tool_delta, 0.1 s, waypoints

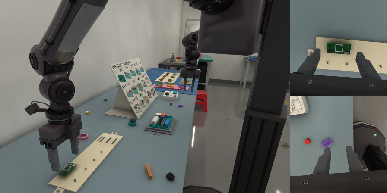R 266 280 1031, 0 100 0, 96 0 -29, 30. L -221 336 443, 0 100 1, 30 0 95, 70. Base. Camera 391, 1 31 95, 100 -3 0

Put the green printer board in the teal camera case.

R500500500500500500500 L499500503 B500500500
